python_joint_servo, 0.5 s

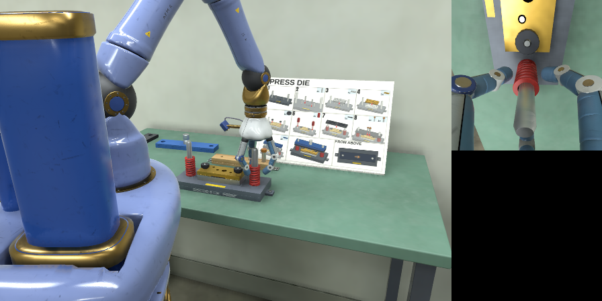R joints 53 31 1 121 -2 29 0, 291 -305 74, -2 1 -100, 64 -77 -2, 41, tips 0 -28 147, 25 14 146, -25 15 147. Torso joints 583. Base. Camera -652 -258 469, 94 3 -34, 3 -100 -3
arm.servo_j([0.923, 0.537, 0.010, 2.115, -0.039, 0.510, -0.005])
arm.gripper.move(0.041)
arm.move_thumb(0.000, -0.028, 0.147)
arm.move_index(0.025, 0.014, 0.146)
arm.move_middle(-0.025, 0.015, 0.147)
torso.move(0.583)
base.move(0.000, 0.000, 0.000)

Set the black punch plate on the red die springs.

arm.servo_j([0.924, 0.422, 0.012, 2.104, -0.031, 0.636, -0.013])
arm.gripper.move(0.060)
arm.move_thumb(0.000, -0.038, 0.147)
arm.move_index(0.033, 0.019, 0.146)
arm.move_middle(-0.033, 0.019, 0.147)
